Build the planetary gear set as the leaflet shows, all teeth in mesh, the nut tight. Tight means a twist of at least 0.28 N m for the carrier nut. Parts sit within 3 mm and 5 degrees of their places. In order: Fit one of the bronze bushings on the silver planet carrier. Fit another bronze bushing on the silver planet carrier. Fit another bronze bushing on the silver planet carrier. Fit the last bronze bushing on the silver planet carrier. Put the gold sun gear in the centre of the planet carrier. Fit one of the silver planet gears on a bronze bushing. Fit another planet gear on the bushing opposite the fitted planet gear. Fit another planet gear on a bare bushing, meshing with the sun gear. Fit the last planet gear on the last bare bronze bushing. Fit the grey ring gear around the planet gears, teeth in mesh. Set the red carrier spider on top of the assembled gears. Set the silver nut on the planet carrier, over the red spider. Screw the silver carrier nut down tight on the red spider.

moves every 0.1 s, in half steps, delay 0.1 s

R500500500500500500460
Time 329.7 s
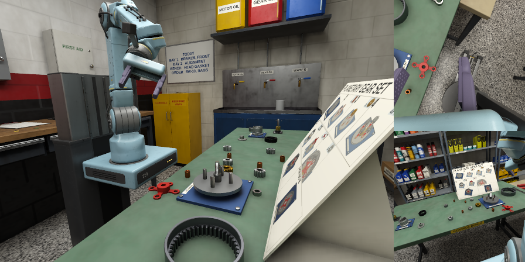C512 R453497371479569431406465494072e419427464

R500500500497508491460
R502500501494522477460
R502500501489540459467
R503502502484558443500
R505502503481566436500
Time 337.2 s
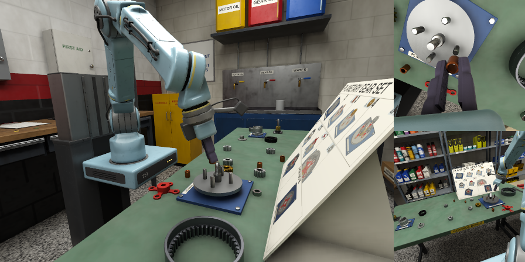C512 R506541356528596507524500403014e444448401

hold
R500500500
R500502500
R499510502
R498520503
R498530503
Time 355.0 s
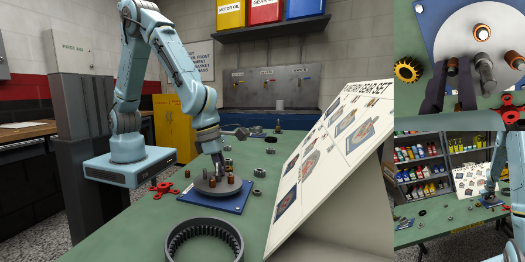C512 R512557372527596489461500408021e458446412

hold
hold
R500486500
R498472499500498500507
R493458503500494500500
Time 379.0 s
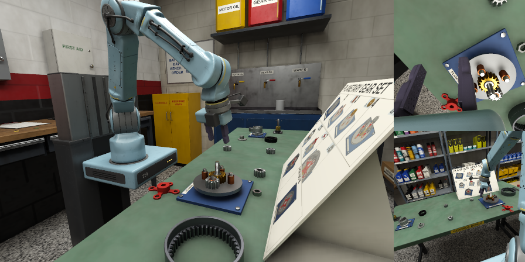C512 R519539394521596520570500429046e447443411

R526500603
R528500604500502500500
R527500601
R527500601501502498500e518490537
R525500602501504498500e518492537
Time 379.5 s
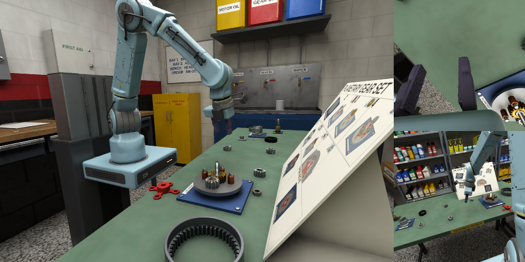C512 R526539423522596520568500427046e453439424

R524500599e522492542
R526502600500502500500e528496541
R524516589
R519532571500502500500
R512550542
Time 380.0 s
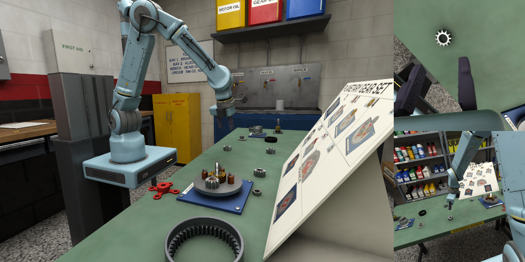C512 R532543448522596519566499425046e461439434

R505560521
R501550506
R499532502
R498516499
hold
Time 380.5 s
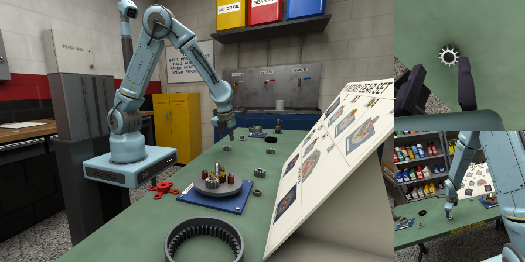C512 R533554451522596519566499425046e469443433

R500500500
hold
hold
R500508500
R502518501
R501532503
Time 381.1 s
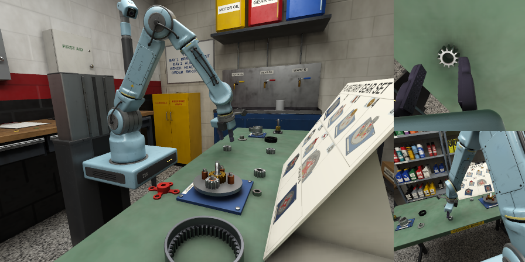C512 R533556451522596519566499425046e471444432

R499538504
R499534502
R499522502
R499512502
hold
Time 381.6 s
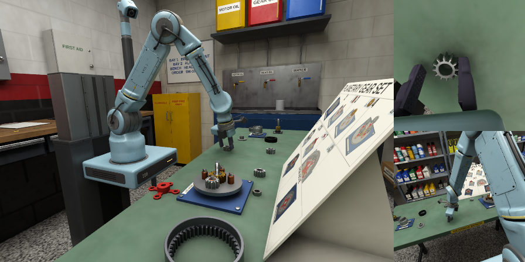C512 R533563451522596519566499425046e476448432

hold
R498500499500500500460
R500500500500500500460
R500500500500500500460
R500500500500500500461
hold
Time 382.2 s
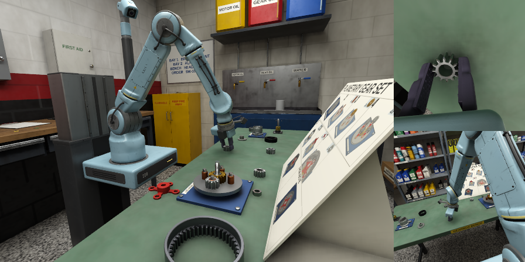C512 R533563451522596519566500425033e476448432

hold
hold
hold
R500488500
R499472497
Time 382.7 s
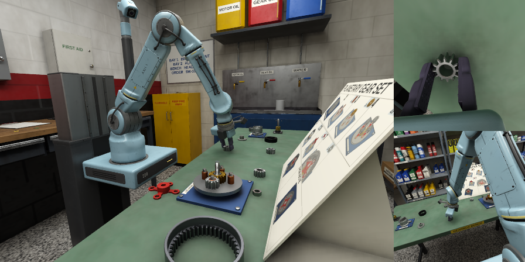C512 R533563451522596519566500425033e475447432

R497450491500498500500
R496436478e450474488
R490444447502494501500e447482468
R485464419500492500500e453494456
R481482407500490500500
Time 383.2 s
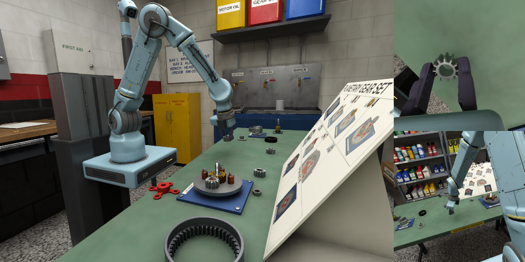C512 R531550443521596520569500427033e463442426

R479490400500488500500
R478496398500488500500
R480496399500490500500
R480494399500490500500
R478494398500490500500e473520447
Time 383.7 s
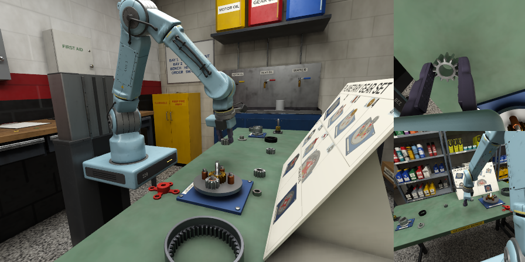C512 R525547415519596522576500435033e455445412

R479496400500490500500e473522447
R479496400500490500500e478524451
R480494399500490500500e480524455
R478494398500490500500e482526456
R480496409500490500500e486526461
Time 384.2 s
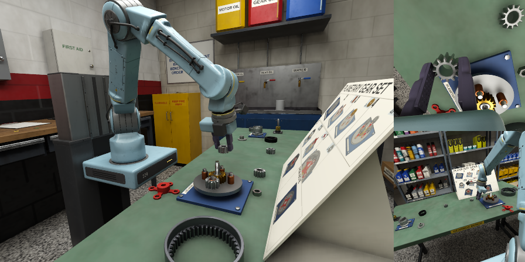C512 R520546387517595524582500443033e448452398

R485498427497492501500e491524467
R491504453497494501500
R496508478
R498506492
R499502497
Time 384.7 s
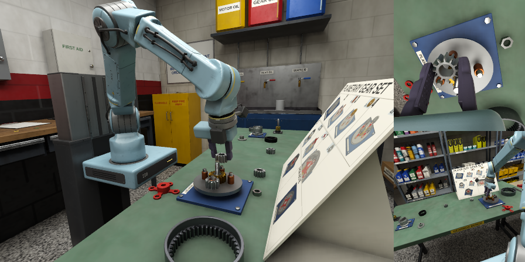C512 R517546372515596525585500448033e447456392

hold
hold
R500508500
R500518500
R500522500
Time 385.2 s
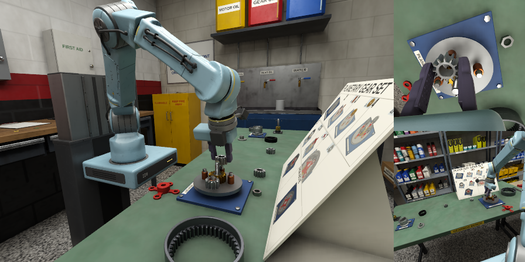C512 R517549372515596524585500448033e447457392

R500522500
R500522500
R500524500
R499524502
R500520500
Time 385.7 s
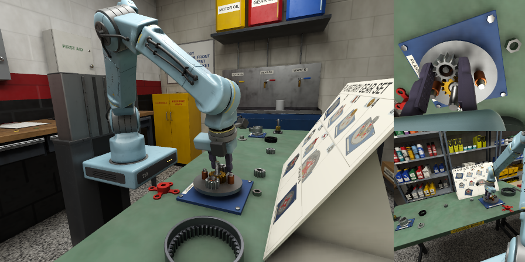C512 R517555372515596524585500448033e449460389

R500510500
hold
hold
R500504500500500500510
R500504500500500500506
hold
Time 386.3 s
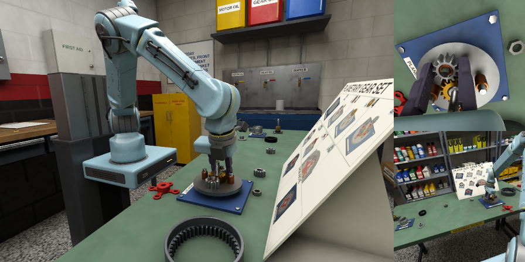C512 R516556372515596525585500448039e449460389

hold
hold
hold
R501488498
R503474499500500500507
